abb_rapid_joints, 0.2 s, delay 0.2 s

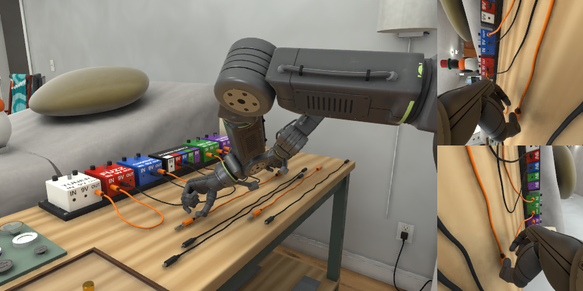R joints 97 24 -131 96 44 -79 76, 574 -217 778, 0 -64 -77, 100 1 0, 7, tips 15 25 91, 15 54 91, 6 37 62, -8 34 55, -18 33 50. L joints 99 18 -135 92 47 -75 77, 587 196 778, 3 64 -76, -100 4 0, 7, tips 14 -25 90, 15 -54 91, 6 -36 63, -8 -34 55, -18 -33 50. Torso joints 626. Base. Camera 98 725 1135, 59 -77 -25, -79 -61 -1
T_ROB_R: MoveAbsJ [97.5,23.8,-131.5,95.6,44.1,-78.7,76.3], vmax, fine, tool0;
T_ROB_R: g_MoveTo 7.3;
T_ROB_R: Set_thumb [14.7,25.2,90.8];
T_ROB_R: Set_index [14.7,53.5,91.5];
T_ROB_R: Set_middle [5.5,36.8,62.2];
T_ROB_R: Set_ring [-8.2,33.6,55.3];
T_ROB_R: Set_little [-18.0,32.6,49.8];
T_ROB_L: MoveAbsJ [99.5,18.2,-135.2,92.1,47.2,-74.8,77.4], vmax, fine, tool0;
T_ROB_L: g_MoveTo 7.0;
T_ROB_L: Set_thumb [14.4,-25.4,90.1];
T_ROB_L: Set_index [14.7,-53.5,91.4];
T_ROB_L: Set_middle [5.7,-36.4,62.6];
T_ROB_L: Set_ring [-8.2,-34.2,55.2];
T_ROB_L: Set_little [-18.2,-33.3,49.8];
Set_torso [625.5];
Set_base [0.0,0.0,0.0];

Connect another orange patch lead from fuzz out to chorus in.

T_ROB_R: MoveAbsJ [94.8,23.1,-131.7,93.3,42.7,-78.1,77.4], vmax, fine, tool0;
T_ROB_R: g_MoveTo 6.8;
T_ROB_R: Set_thumb [14.8,25.3,90.9];
T_ROB_R: Set_index [14.9,54.2,91.9];
T_ROB_R: Set_middle [5.5,36.9,61.9];
T_ROB_R: Set_ring [-8.2,33.5,55.3];
T_ROB_R: Set_little [-17.9,32.8,50.1];
T_ROB_L: MoveAbsJ [96.9,17.7,-135.6,90.5,45.2,-73.8,78.2], vmax, fine, tool0;
T_ROB_L: g_MoveTo 7.3;
T_ROB_L: Set_thumb [14.4,-25.5,90.2];
T_ROB_L: Set_index [14.6,-53.2,91.1];
T_ROB_L: Set_middle [5.6,-36.4,62.1];
T_ROB_L: Set_ring [-8.2,-34.2,55.4];
T_ROB_L: Set_little [-17.7,-33.2,49.5];
Set_base [0.1,0.0,0.0];
